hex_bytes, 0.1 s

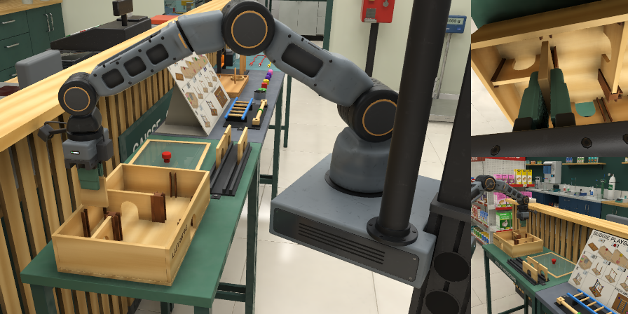R -292 447 858, 0 100 0, 17 0 98, 7. Base. Camera 600, 0 41 91, 100 -1 0

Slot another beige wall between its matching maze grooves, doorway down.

80B80282D800800800FFF800800800
